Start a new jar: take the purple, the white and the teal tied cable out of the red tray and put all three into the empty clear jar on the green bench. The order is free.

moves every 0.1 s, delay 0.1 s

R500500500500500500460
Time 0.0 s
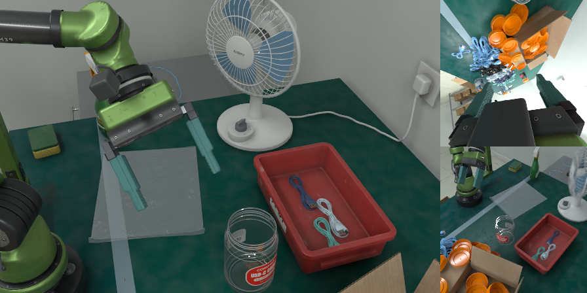C539 R489599352544568442590469531094e386559376

R505504506504503497460
R514511516511507493460
R522518525518513490500
R527522531524518487460
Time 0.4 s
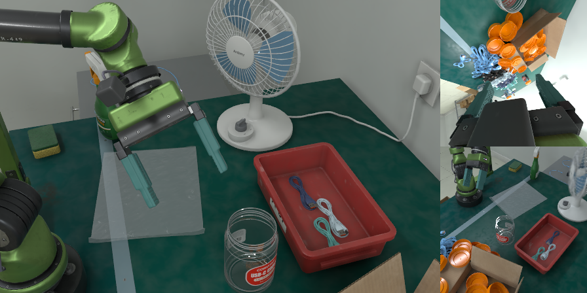C539 R493602356545571446589460521084e389557376

R529523533528520487460
R527522532530521488473
R525520530530523490500
R523519529530524492500
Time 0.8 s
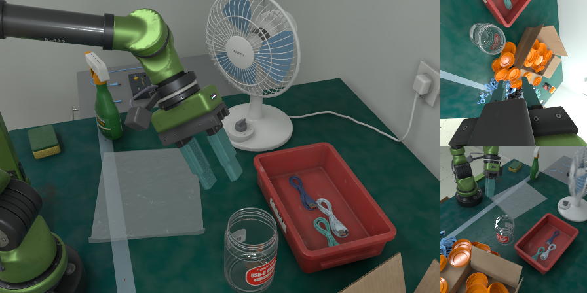C539 R504612370545582463580445475036e402554375

R522519528529525494500
R521519527529525497500
R521518526529525499500
R520517526528526501500
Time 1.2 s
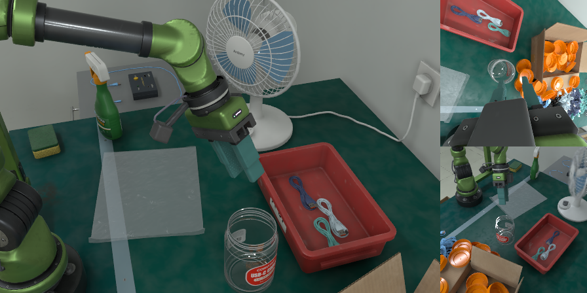C539 R514620381541590484558461428036e415552373

R519517526527527504500
R519517525527527507500
R518516525526527509500
R518516525525527511500
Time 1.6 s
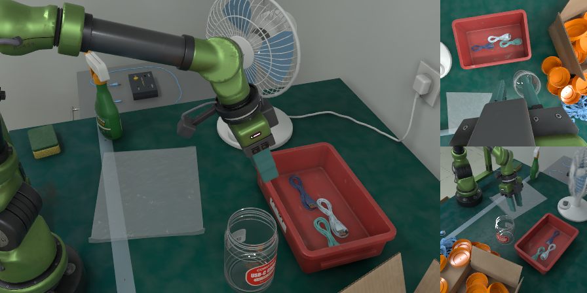C539 R522627392532594507524499403036e429553371

R518517525523527513500
R518517524522527515500
R517517525520527517500
R517517525519527519500
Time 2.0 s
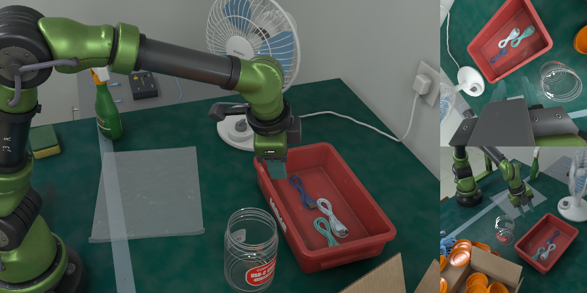C539 R530634402520594528481532407036e444557369

R518518525518526521500
R519518525517525523500
R519519526515524525500
R519521527513524527500
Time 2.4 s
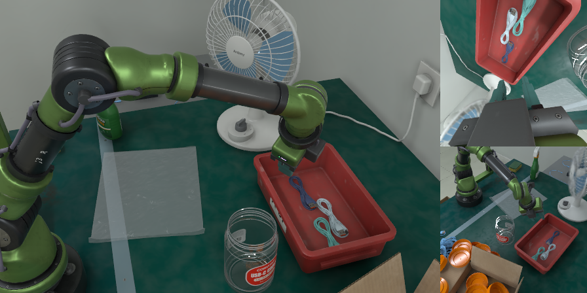C539 R538642413505588547437539433036e461566368

R520523527511523528500
R521526528509522529500
R519526525507518526500
R515523520505514521500
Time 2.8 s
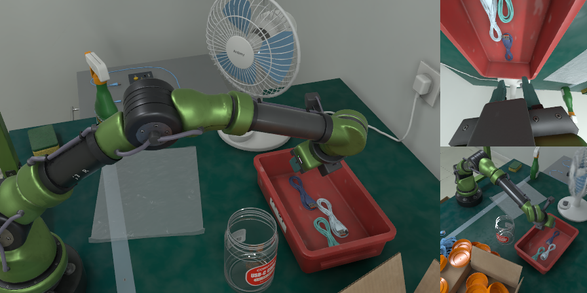C539 R547652425487578561408514463036e479583372

R510515512503508513500
R505507505501503505500
R501501501
hold
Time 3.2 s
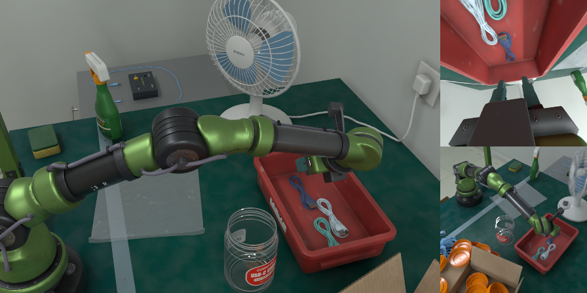C539 R550658429481573566404499473036e487597375

hold
R501501500
R501510501
R501522501
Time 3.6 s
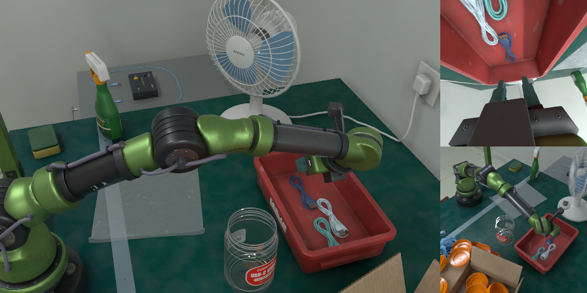C539 R550658429481573566404500473036e487597375

R501532501500499500500
R502535501
R502535501
R501531501
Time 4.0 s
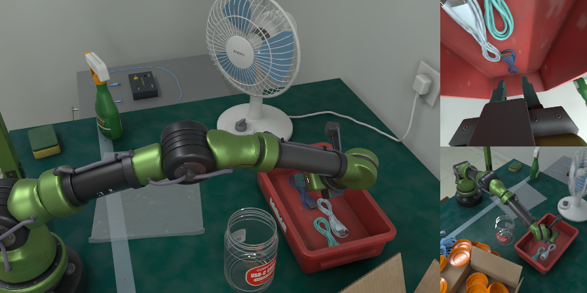C539 R551671430481573565404500472036e490603376

R500524500
R500517500
R500509500
hold
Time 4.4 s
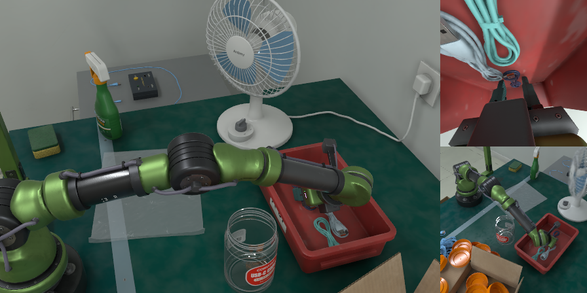C539 R551681430481573565404500472036e492609376

R500501500500499500500
hold
hold
R500502500500500500496
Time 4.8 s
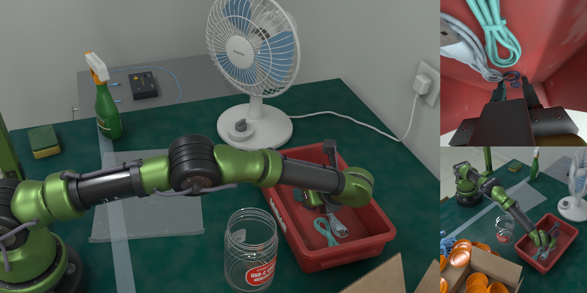C539 R551680430480573566404500471036e492610376

hold
hold
hold
R500502500499500499496
hold
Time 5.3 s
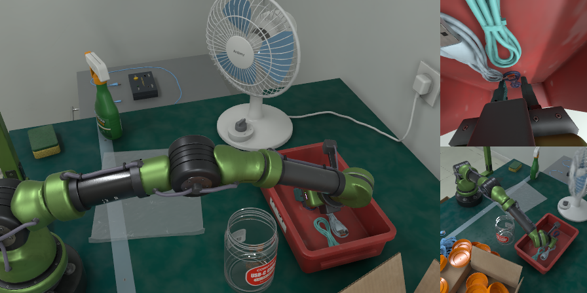C539 R551680430480573566404500471028e492610376

R500502500500500500496
hold
R500502500500500500496
hold
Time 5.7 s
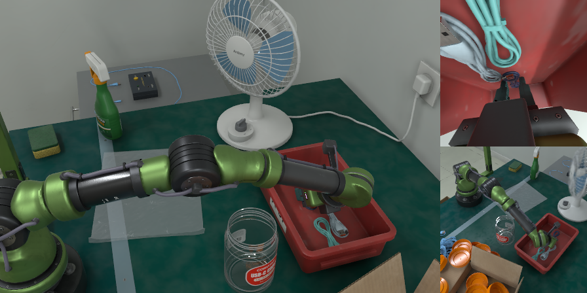C539 R551680430480573566404500471024e492610376

R500502500499500499496
hold
hold
R500488500500501500500
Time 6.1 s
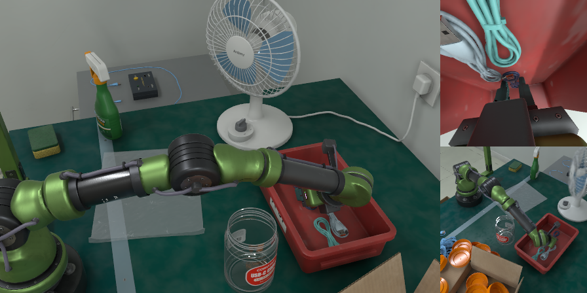C539 R551680430480573565404500471024e492610376

R500473500500500499500
R501458499500496495500
R499451497498490489500e489470496
R497448494497484482500
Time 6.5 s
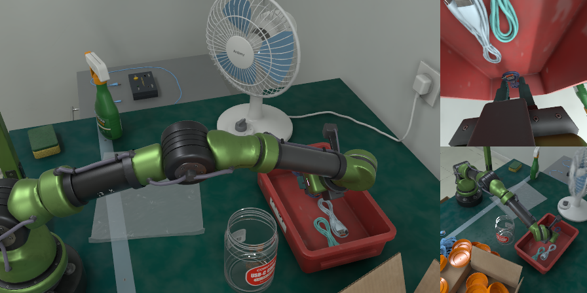C539 R551668429482574564406505467023e490604376

R495449489496479477500
R491455484495476475500
R488459480494474474500
R486466477493473475500
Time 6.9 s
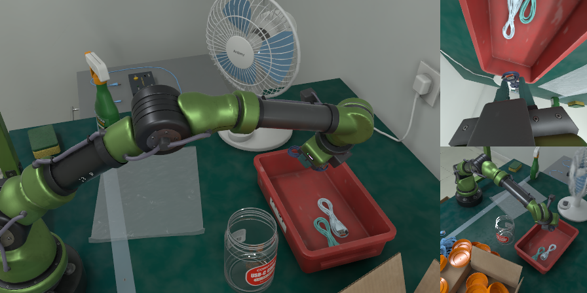C539 R548648424491583554427531440023e481587373

R484470474492472477500
R482476470491472478500
R480480468490472479500
R478483467489471480500
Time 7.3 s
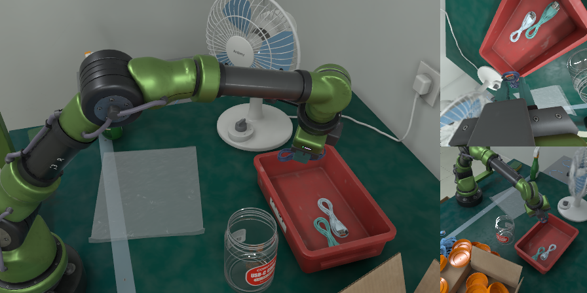C539 R541635413502591542471540413023e468571369

R477484465488470481500
R476485463487470482500
R475487462486470484500
R474491459486471486500
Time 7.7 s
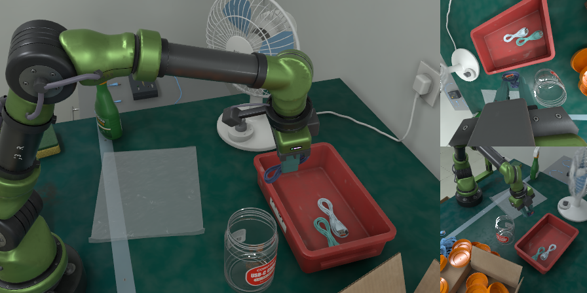C539 R531629398513595528521525405023e451560365

R473495459486473487500
R477501466489479491500
R483505475492486495500
R491505487496493498500
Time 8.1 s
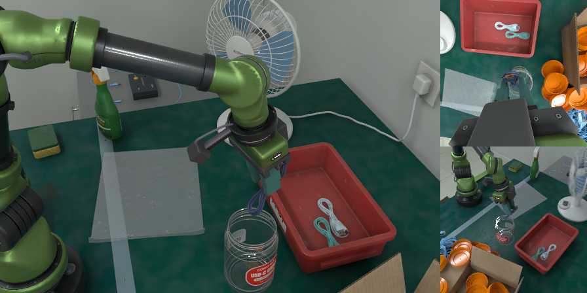C539 R520628382521596516555502416023e434554366

hold
R500500500
hold
hold
R498513498500500501500
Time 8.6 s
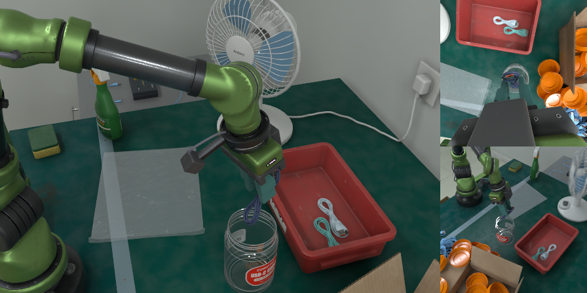C539 R519628380521597515558500418023e431553367

R496527497499500502500
R495535496498499503500
R495536496497499504500
R496536497497500504500
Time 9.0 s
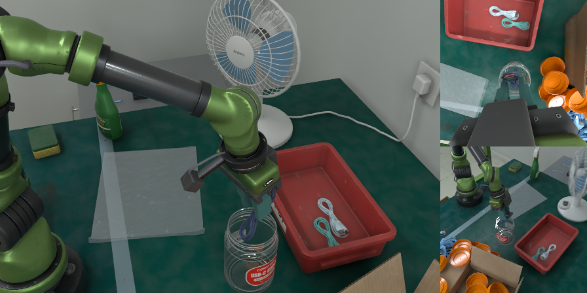C539 R517640379518598513559500419023e434554366

R497534498498500503500
R498530499498500503500
R499525499498500503500
R499521500498500502500
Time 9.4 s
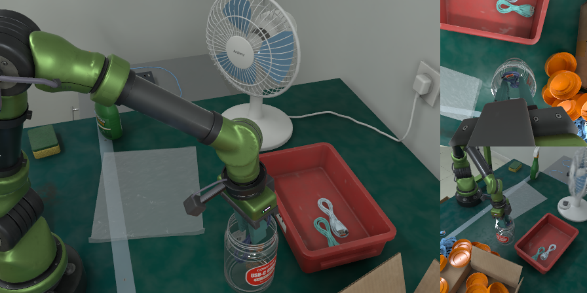C539 R516654378513599510558501419023e442556364

R500518500498500502500
R500515500
R500513500499500501510
R500508501499500501505
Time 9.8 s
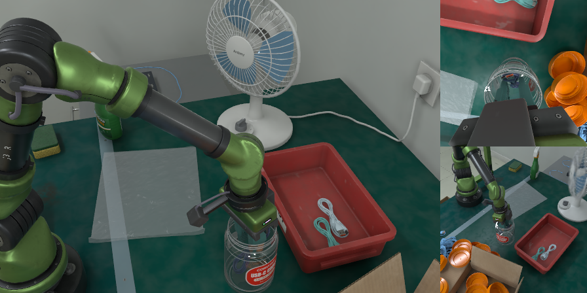C539 R516661378510599508559500419023e447559363

hold
hold
hold
hold
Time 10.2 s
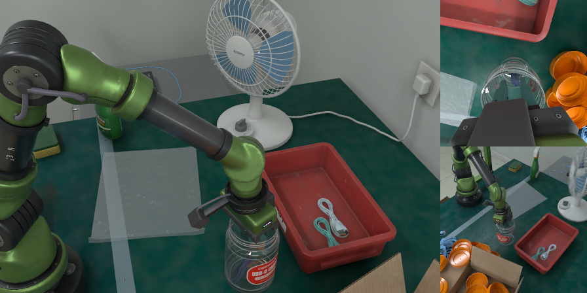C539 R516662378509599507559500419028e449559363

hold
hold
hold
R501488500
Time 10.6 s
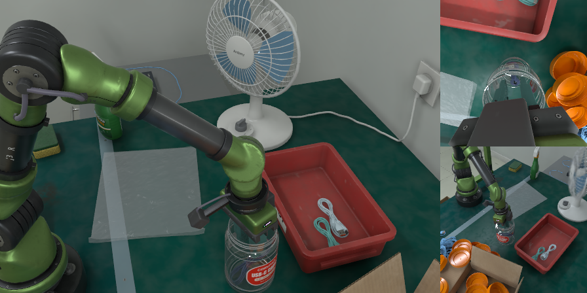C539 R516662378509599507559500419028e449559363

R502476501
R503468502
R504466503
R506462504499497498500
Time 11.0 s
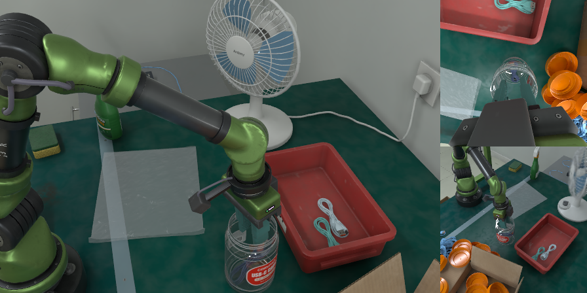C539 R517652379510599507558500419028e445558364

R509461507496492497511
R518468516492485495500
R527478524488480493500
R531491528487477493500
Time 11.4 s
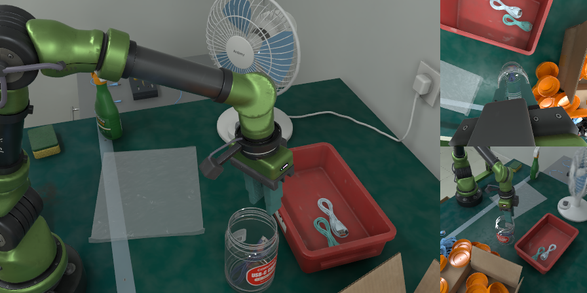C539 R523637383515599500570490429028e441556367

R530500528486476494500e527511507
R528506526485477496500
R527508524484477497500
R526510523484477498500
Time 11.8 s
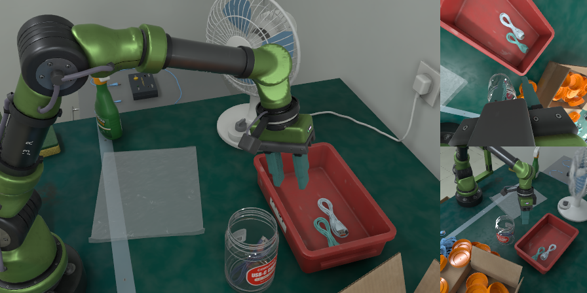C539 R535637395524596486588473461040e452561370

R525511523484478499500
R525513522483478501500
R524514522482479503500
R524516522482479505500
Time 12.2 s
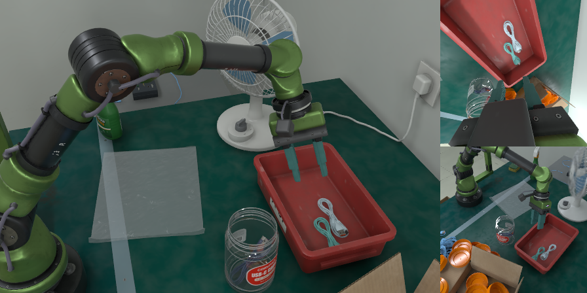C539 R546643404530591471595469500039e464569379

R524519523482480506500
R524523522482481507500
R523526522483482508500
R520525518486485507500
